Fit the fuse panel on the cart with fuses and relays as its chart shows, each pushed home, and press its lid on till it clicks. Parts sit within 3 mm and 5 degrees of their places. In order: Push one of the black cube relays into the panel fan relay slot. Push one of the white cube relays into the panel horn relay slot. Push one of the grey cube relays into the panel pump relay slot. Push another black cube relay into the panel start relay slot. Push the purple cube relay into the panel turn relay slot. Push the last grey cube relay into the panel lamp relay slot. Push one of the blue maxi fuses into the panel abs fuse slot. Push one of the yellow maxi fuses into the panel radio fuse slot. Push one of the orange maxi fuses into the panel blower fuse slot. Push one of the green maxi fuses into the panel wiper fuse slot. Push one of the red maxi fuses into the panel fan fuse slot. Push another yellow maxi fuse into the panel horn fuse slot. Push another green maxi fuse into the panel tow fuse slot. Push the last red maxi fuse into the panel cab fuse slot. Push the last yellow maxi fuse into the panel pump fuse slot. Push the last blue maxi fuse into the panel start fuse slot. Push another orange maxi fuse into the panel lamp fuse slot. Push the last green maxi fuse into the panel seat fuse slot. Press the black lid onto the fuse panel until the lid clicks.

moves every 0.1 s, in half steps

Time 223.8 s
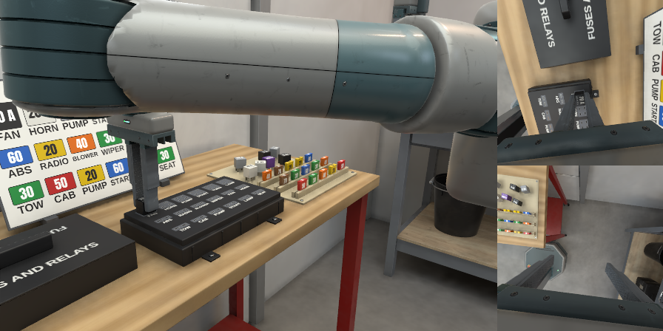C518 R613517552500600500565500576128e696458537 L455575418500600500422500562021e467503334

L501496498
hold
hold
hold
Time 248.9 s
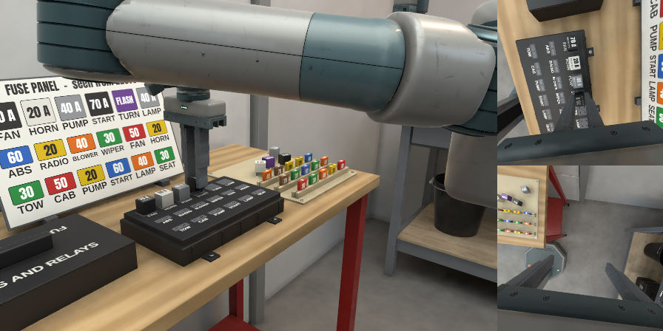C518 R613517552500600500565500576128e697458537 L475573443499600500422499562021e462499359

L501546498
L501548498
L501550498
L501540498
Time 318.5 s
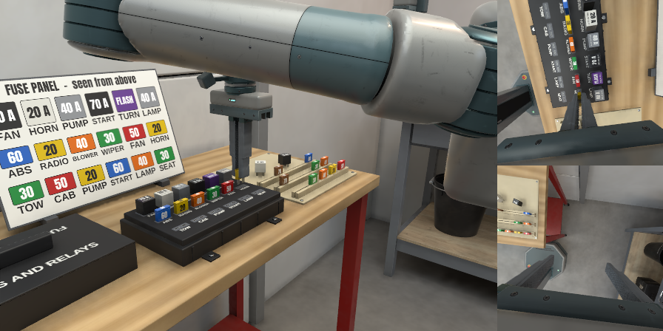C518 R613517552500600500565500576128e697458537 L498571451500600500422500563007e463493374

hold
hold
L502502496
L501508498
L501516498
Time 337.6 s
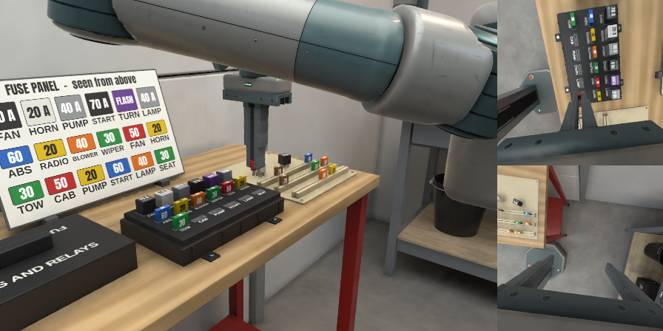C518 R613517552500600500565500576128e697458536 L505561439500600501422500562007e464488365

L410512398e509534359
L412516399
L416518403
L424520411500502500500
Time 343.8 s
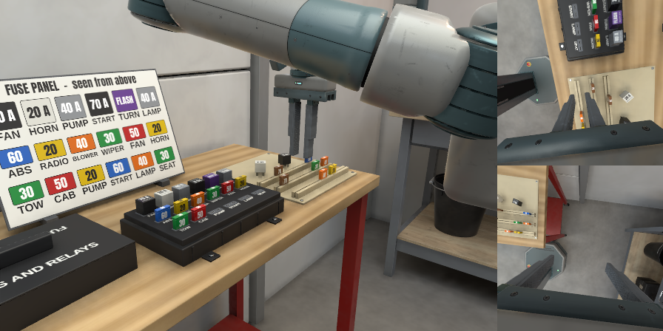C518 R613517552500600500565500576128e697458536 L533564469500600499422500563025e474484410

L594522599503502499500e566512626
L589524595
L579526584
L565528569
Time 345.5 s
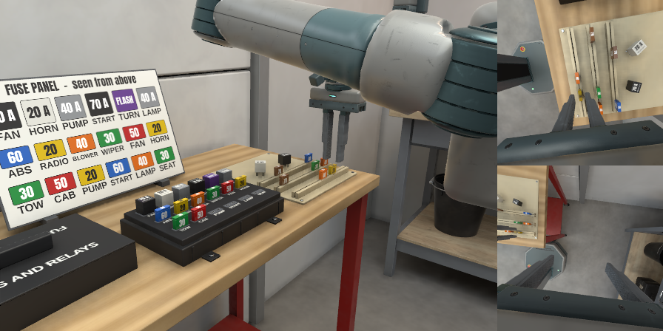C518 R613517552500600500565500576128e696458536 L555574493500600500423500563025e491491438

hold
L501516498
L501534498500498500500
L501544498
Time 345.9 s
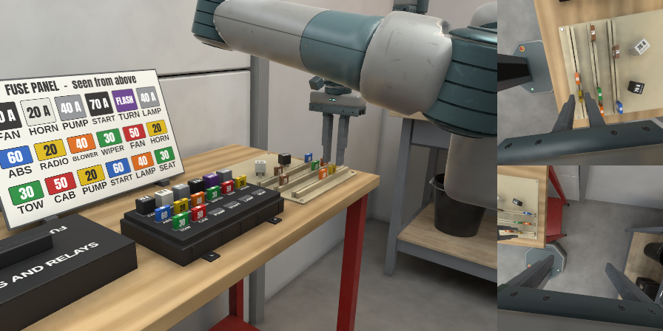C518 R613517552500600500565500576128e696458536 L555577493500600500422500563025e491492439

L501540498
L501524498
hold
hold
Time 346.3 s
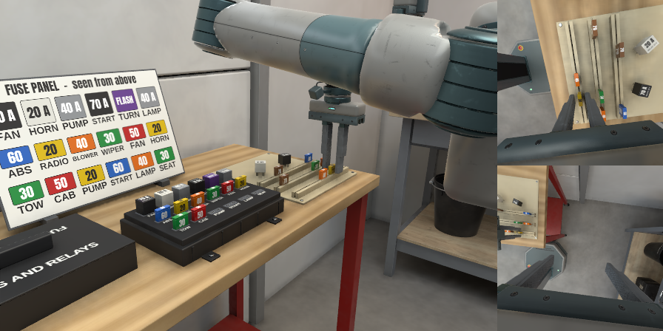C518 R613517552500600500565500576128e696458536 L555581493500600500422500563025e491495440

L502500496500500500475
hold
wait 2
L499496497
L499480497
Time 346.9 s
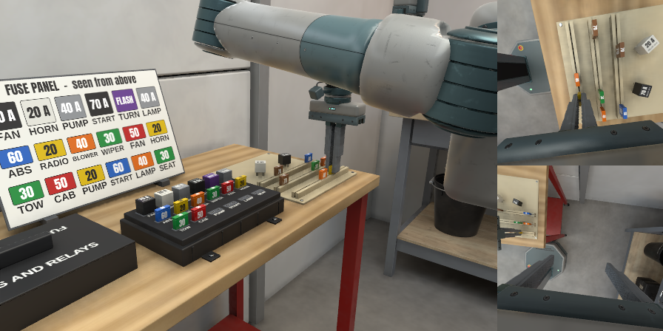C518 R613517552500600500565500576128e696458536 L555581493500600500422500563007e491495440

L496458494
L484430482
L468412464
L446416439
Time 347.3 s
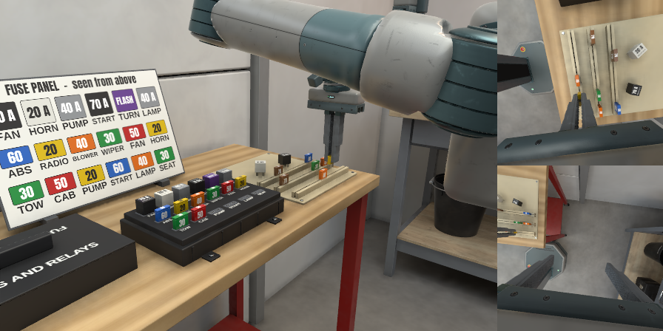C518 R613517553500600500565500576128e696458536 L553572491500600500422500563007e489490436

L429430420e443454407
L416450405
L412464399
L408476397
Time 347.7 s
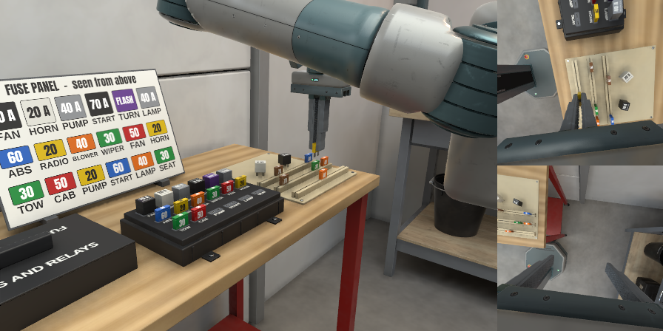C518 R613517552500600500565500576128e696458536 L540562477500600501422500563007e479483418

L408484397
L406490396e448504367
L407494395e455508361
L407498395e461512357
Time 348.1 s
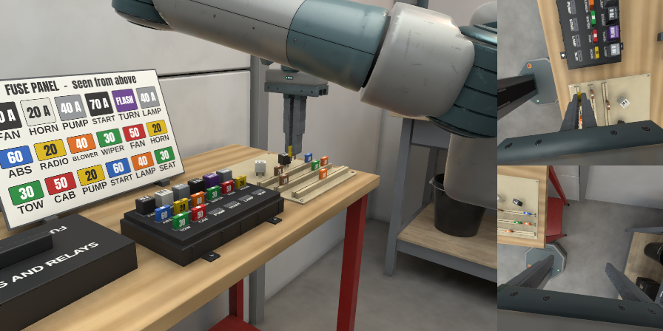C518 R613517552500600500565500576128e697458536 L524561460500600501422500563007e469484395

L409502395e468520356
L408506397e475526355
L408510397e484530355
L406512396e492534352
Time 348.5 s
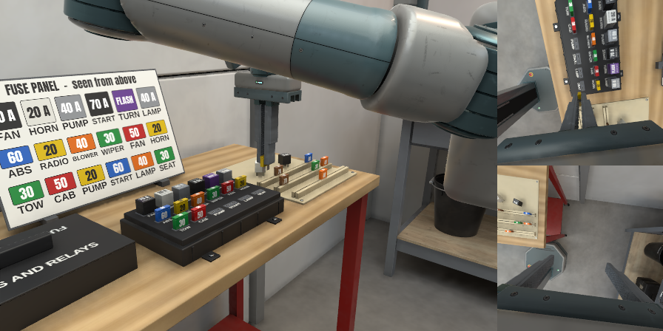C518 R613517552500600500565500576128e697458536 L509561443500600501422500563007e464488370

L408516397e501534356
L413518401
L421522412
L435526425
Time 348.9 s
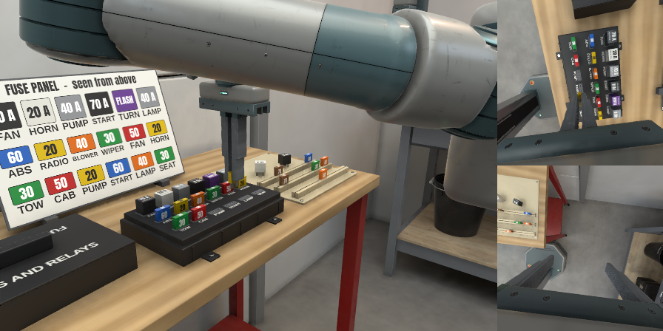C518 R613517552500600500565500576128e697458536 L495564429500600501422500563007e465494347

L449530442
L470530465
L486526483
L496518494
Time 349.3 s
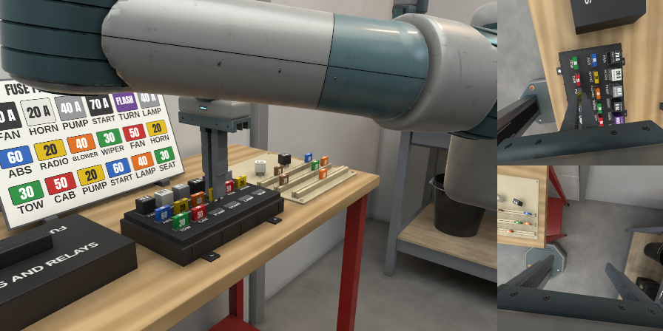C518 R613517552500600500565500576128e697458536 L487570419500600500422500563007e467499337

hold
hold
hold
L501502498
L500508500
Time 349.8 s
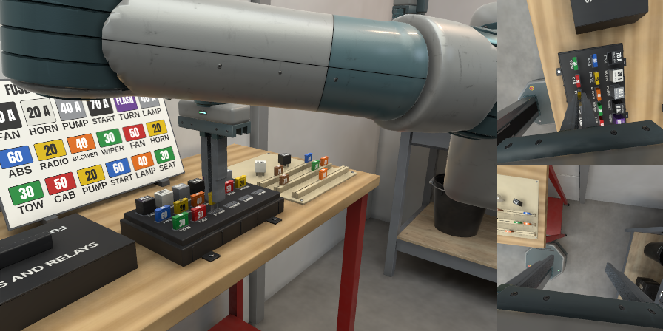C518 R613517552500600500565500576128e696458536 L487571419500600500422500563007e467499337

L500516500
L501522498
L501528498
L501530498
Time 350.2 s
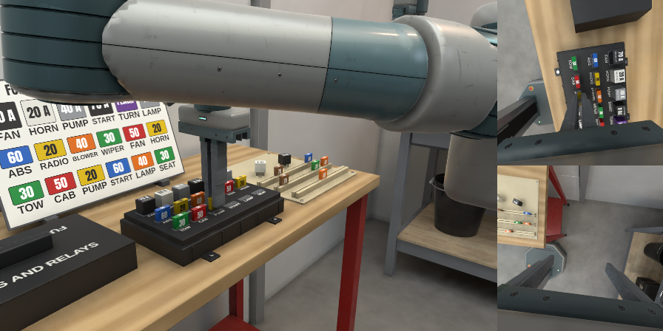C518 R613517552500600500565500576128e696458536 L487574420500600500422500563007e466501337

L501532498e498510505
L501534498e498508505
L501530498
L501528498
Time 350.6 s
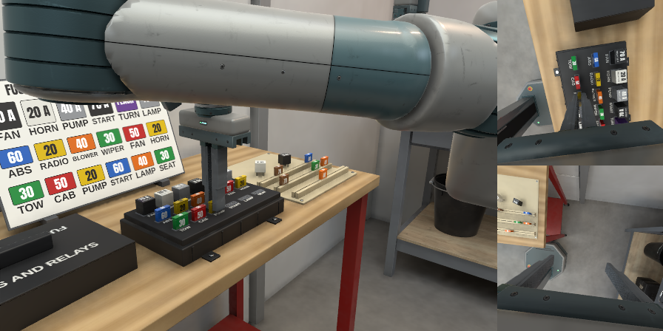C518 R614517552500600500565500576128e696458537 L487575420500600500422499563007e466501337

L501514498
L502500496
L502496496
hold
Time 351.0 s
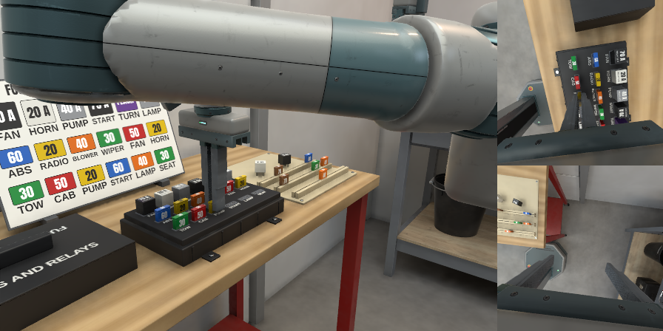C518 R613518552500600500565500576128e696458537 L487575420500600500422500563007e466501337

hold
L501496498
hold
hold
L501498498
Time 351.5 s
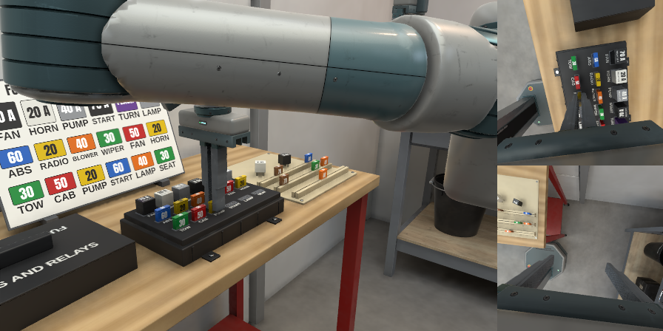C518 R613517552500600500565500576128e697458536 L487575420500600500422500563007e466501337

hold
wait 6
L501498498500500500515
hold
hold
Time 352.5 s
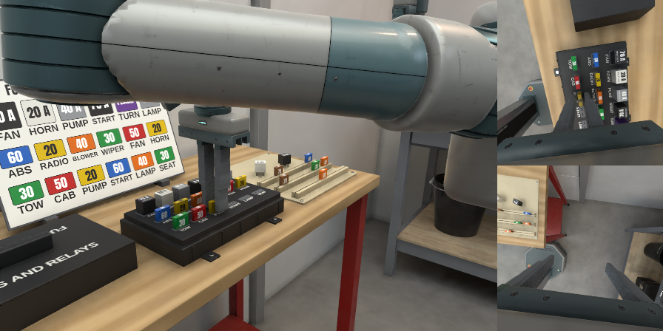C518 R613517552500600500565500576128e697458536 L487575419500600500422500563022e466501337

hold
L501494498
L501478498
L505456504
L516434527
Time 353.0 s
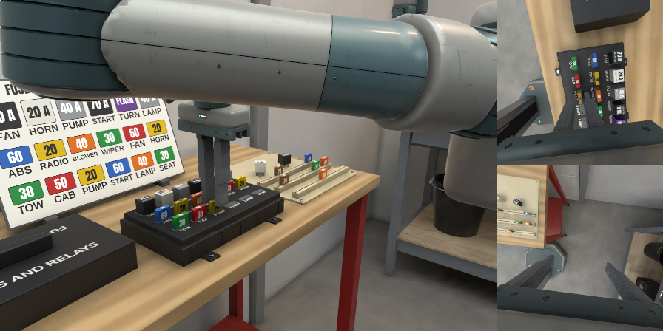C518 R613517552500600500565500576128e696458536 L487571420500600500422500563022e466500337

L533424554500500500503
L548432583e485448605
L560450601e486450628
L566468611e491458643
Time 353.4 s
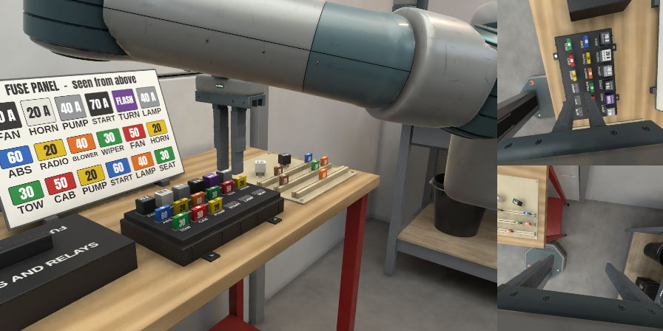C518 R613517552500600500565500576128e696458536 L493561431500600500422500563025e464492351

L569480614e497468648
L569488614e505476649
L569496614e511484645
L568502616e520486645
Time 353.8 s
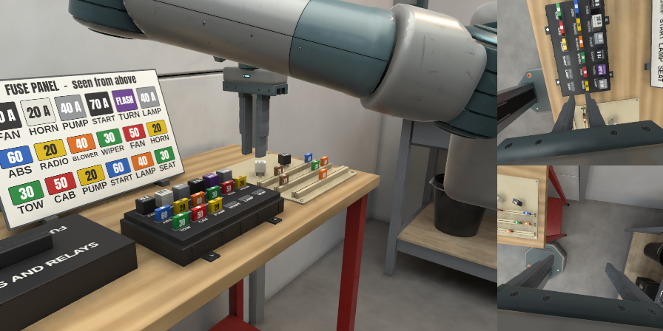C518 R613517552500600500565500576128e697458536 L506559453500600499422500563025e465487376

L568504616
L568508616
L568510616
L566514615
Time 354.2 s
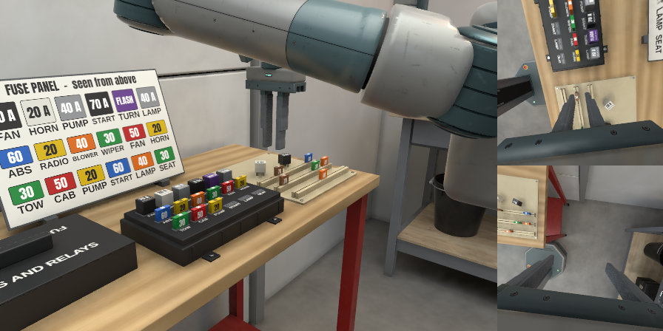C518 R613517552500600500565500576128e697458536 L517560473500600499422501563025e470486400

L566516615
L567518614e557508622
L567520614
L567522614
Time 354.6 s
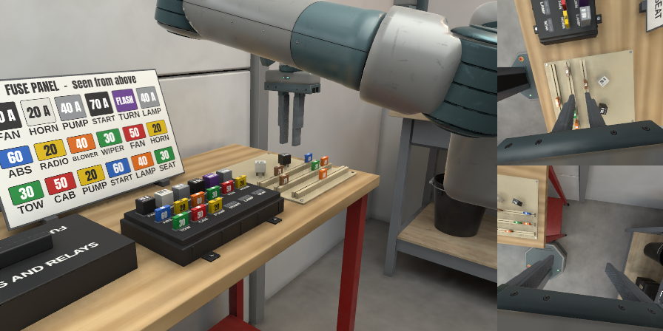C518 R613517552500600500565500576128e697458536 L527563490500600499422501563025e479487421

L566524611
L562528605
L556530595
L545530580502502501500
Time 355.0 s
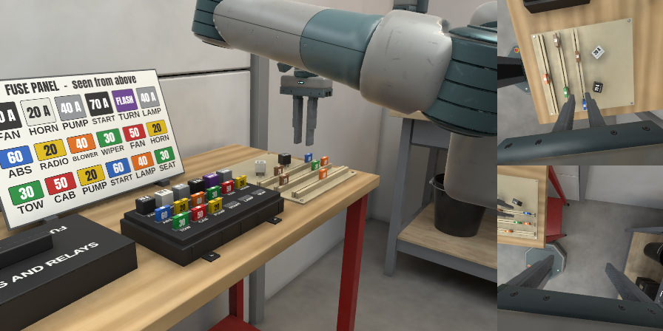C518 R613517553500600500565500576128e697458536 L539569511500600499422501563025e491491438

L534528561
L522526538
L511522518
L505514504
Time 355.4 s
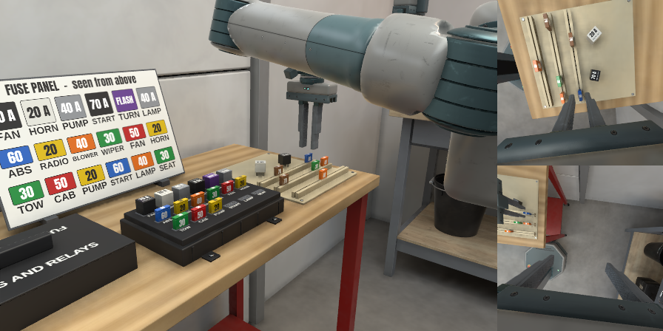C518 R613517552500600500565500576128e696457536 L543573517500600499423501563025e497495446

hold
hold
hold
L501500498
L502510501502498501500
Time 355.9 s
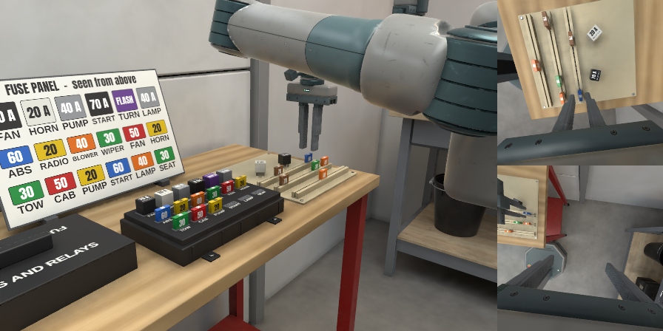C518 R613517552500600500565500576128e697457536 L543574518500600500423500563025e497496446

L502520501
L503532499
L503534499
L502530496
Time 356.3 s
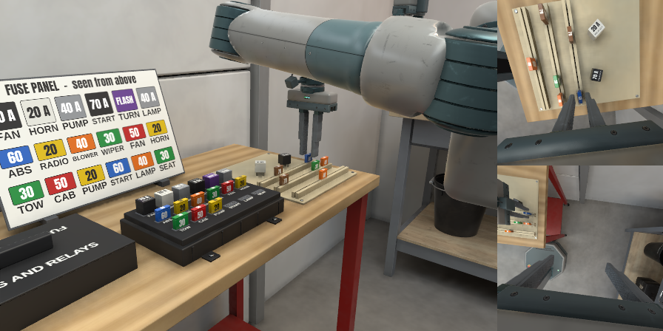C518 R613517552500600500565500576128e697458536 L543579518500600500422500563025e498498447

L501522498
L499512497
hold
hold
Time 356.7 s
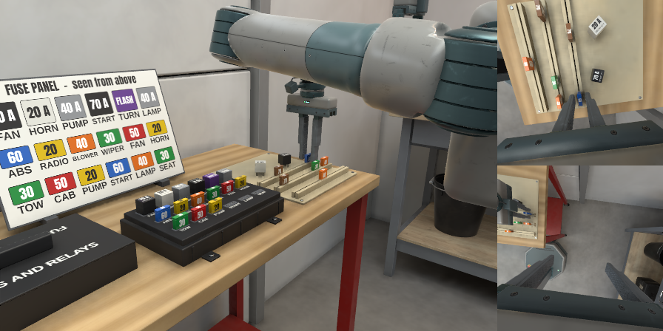C518 R613517552500600500565500576128e697457536 L543582518500600500422500563025e498500447

L502498496500500500475
hold
hold
hold
L499496497
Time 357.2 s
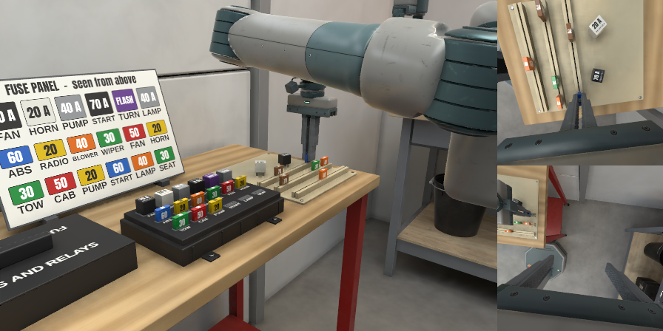C518 R613517552500600500565500576128e697457536 L543582518500600500422500563007e498500447

L499480497
L497462492
L482448466
L466446434
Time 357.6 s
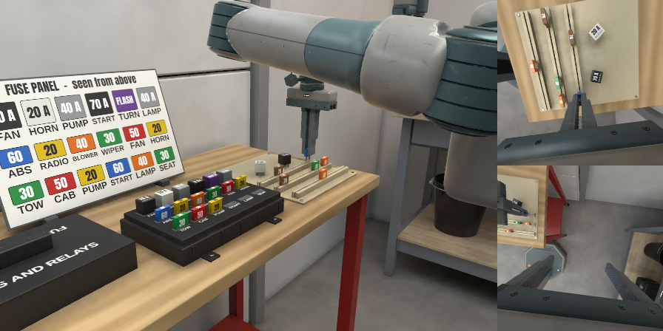C518 R613517553500600500565500576128e696457536 L542576516499600500422499563007e497497446

L447454404
L439464387e426468407
L438472380e425474398
L438478380e429478394
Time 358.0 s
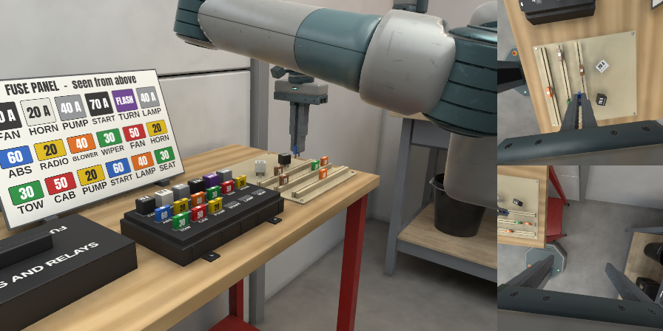C518 R613517552500600500565500576128e696457536 L532570498500600501422499563007e484491431

L437482377e435486392
L436484379e436490384
L435486376e442492380
L435486376e447496375
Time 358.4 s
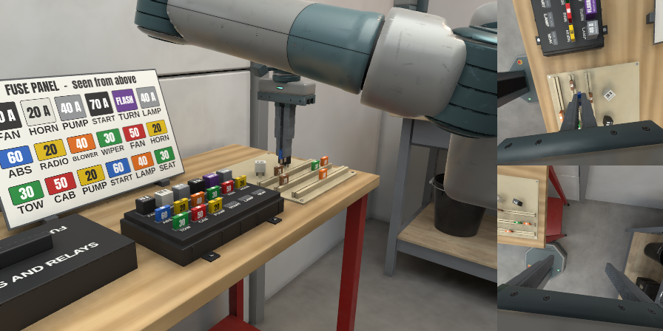C518 R613517552500600500565500576128e697458536 L521568478500600501422499563007e473489411

L435488376e453498371
L436490379498500499500e460500370
L436492379
L436494379
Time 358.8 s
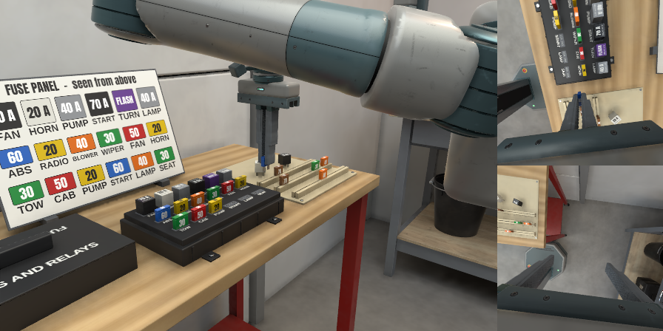C518 R613517552500600500565500576128e697458536 L512566461500600501422499563007e466489389

L436496379
L436498379
L440502385e496516362
L445504394e504516375
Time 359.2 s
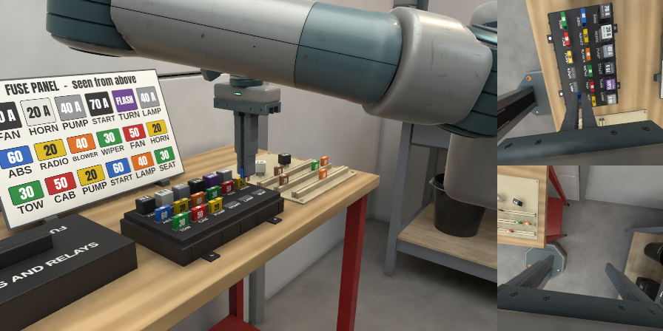C518 R613517552500600500565500576128e697458537 L501566441500600501422500563007e463491364

L454512411e507520398
L465516432e507520422
L478522455
L490524478
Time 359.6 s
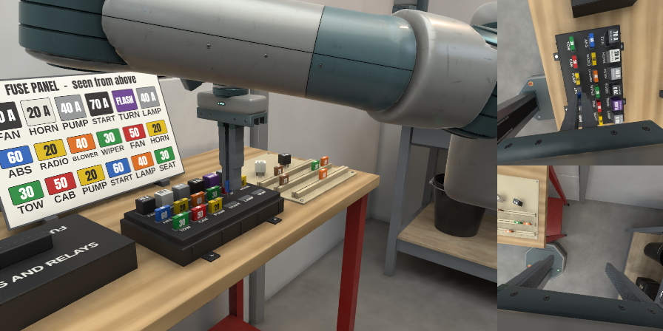C518 R613517552500600500565500576128e697458536 L494569428500600500422500563007e464495349

hold
L501508498
hold
hold
hold
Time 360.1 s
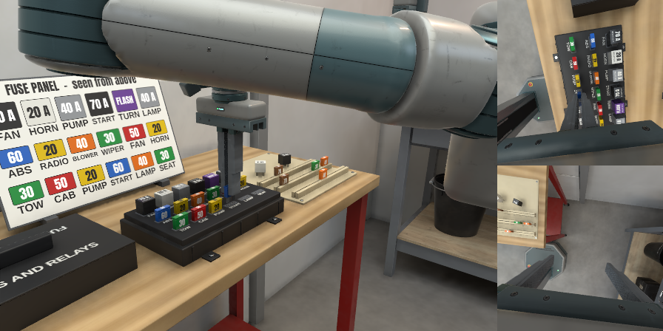C518 R613517552500600500565500576128e697458536 L494571428500600500422500563007e464496348

L500504500
L500508500
L500518500
L501524498
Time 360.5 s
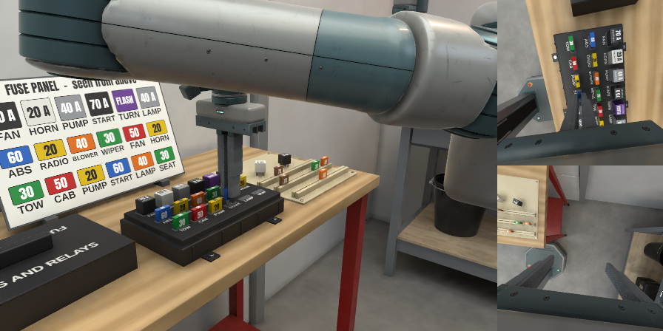C518 R613517552500600500565500576128e697458536 L493573428500600500422500563007e464497348

L503528499
L501528498
L501530498
L501534498
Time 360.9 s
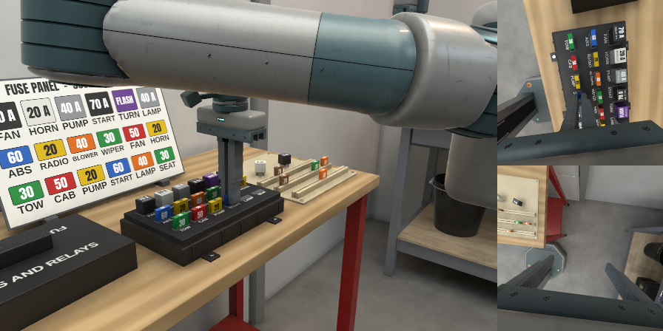C518 R613517552500600500565500576128e696458537 L493575428499600500422500563007e464498349

L501530498
L501528498
L501514498
L501500498
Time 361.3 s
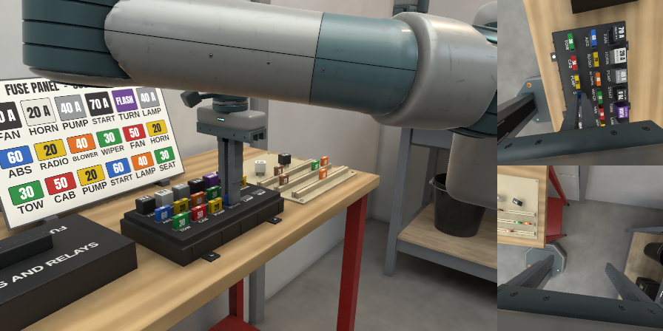C518 R614517552500600500565500576128e696458537 L493575428499600500422500563007e464499349

L501496498
hold
hold
hold
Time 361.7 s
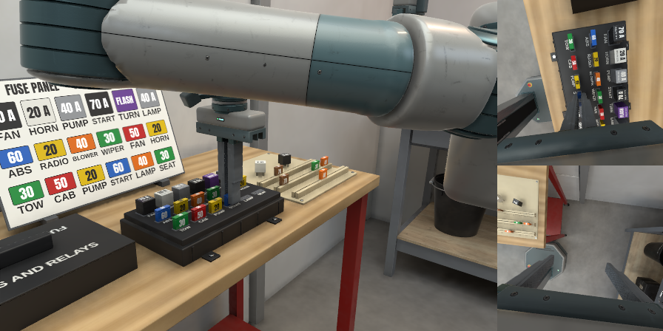C518 R613517552500600500565500576128e696458536 L493575428500600500422500563007e464499349

hold
hold
L501496498500500500515
hold
hold
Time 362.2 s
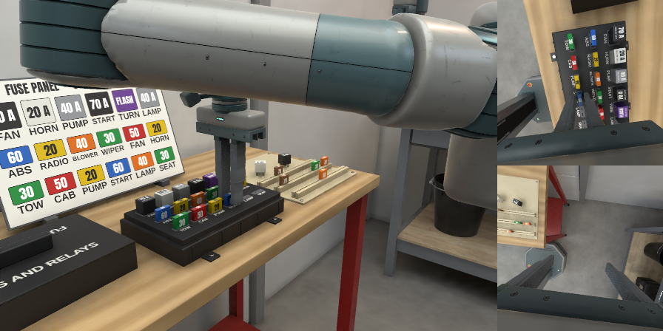C518 R613517552500600500565500576128e697458536 L493575428500600500422500563022e464499349

hold
L501490498
L503472499e502484501
L514454513e501470518
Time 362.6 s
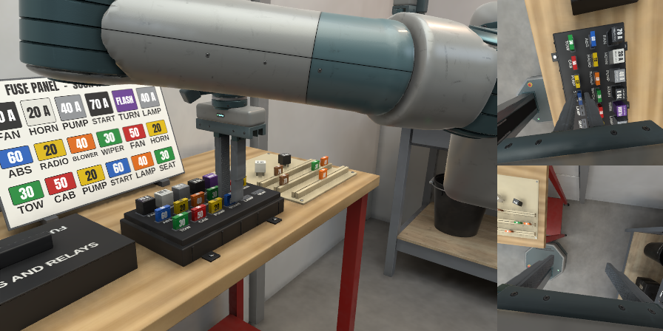C518 R613517552500600500565500576128e697458536 L493573428500600500422500563022e464498349

L535440533e499458550
L559440559500500500503e498450587
L578452579e499452618
L590468589e503460635
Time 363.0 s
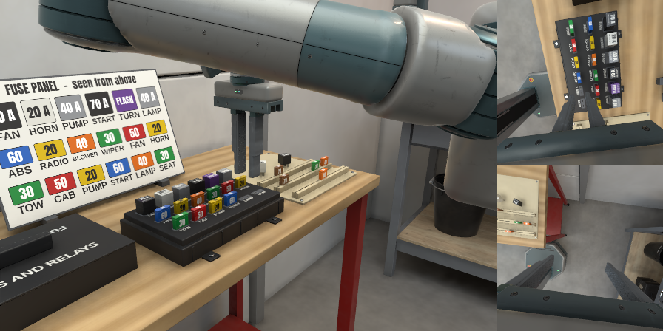C518 R613517552500600500565500576128e696458536 L503564438500600500422500563025e464490360

L594482593e509468645
L594490593e518474646
L594498593
L594502593
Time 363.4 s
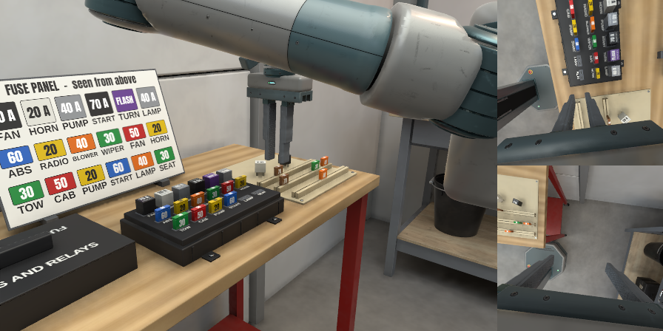C518 R613517552500600500565500576128e696458536 L519562454500600499422500563025e466485385

L594506593
L593510595
L594516593e552502633
L590522589e554506623
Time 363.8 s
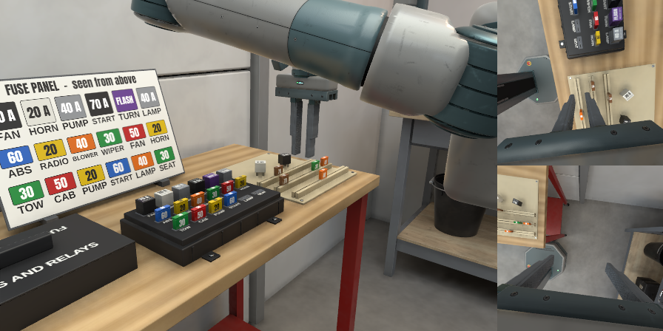C518 R613517552500600500565500576128e697458536 L534564470500600499422500563025e474484409

L582528581e557510613
L570532569503498499500
L555536553
L536534536
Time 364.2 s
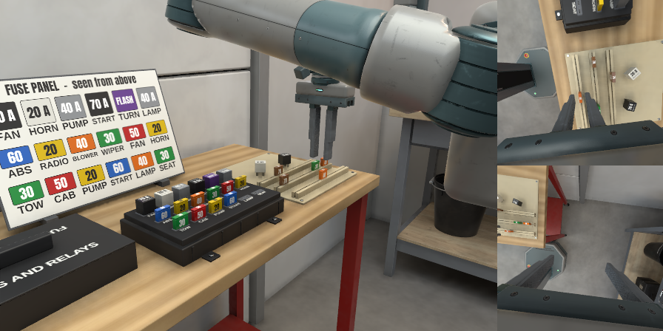C518 R613517553500600500565500576128e696458536 L546570482500600499421500562025e482486426

L520530518
L510522507
hold
hold
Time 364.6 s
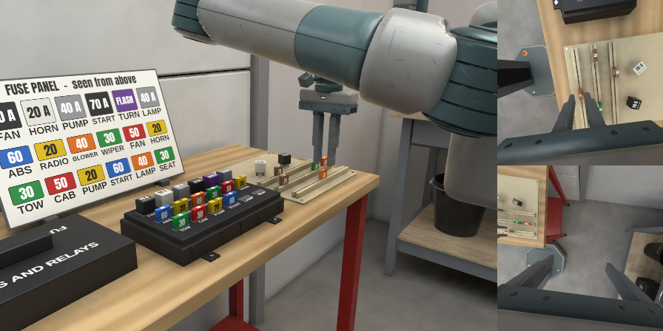C518 R613517552500600500565500576128e696458536 L548574484500600500421500562025e484489429

L499500497
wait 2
L499518497
L499534497499502502500
L499544497
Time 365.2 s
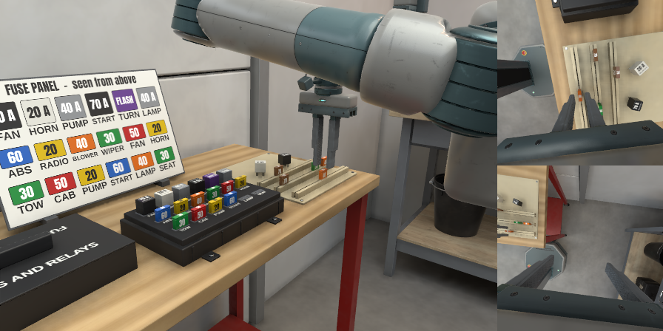C518 R613517552500600500565500576128e697458536 L547576484500600500422500562025e484491430

L501538498
L501524498
L502512496
hold
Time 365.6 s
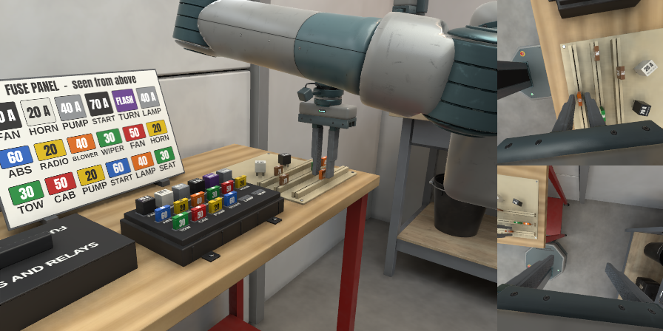C518 R613517553500600500565500576128e697458536 L547581484500600499422500563025e484494431

L501498498503500499475
L501498498
hold
L499498497500500500500
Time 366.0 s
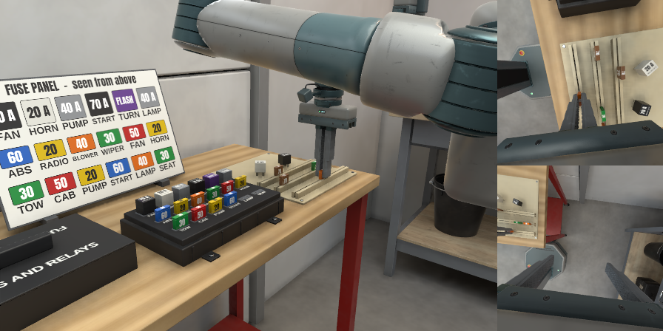C518 R613517552500600500565500576128e697458536 L547582484500600500422500563007e484495431

L499496497
L499480497
L496462494
L477446474
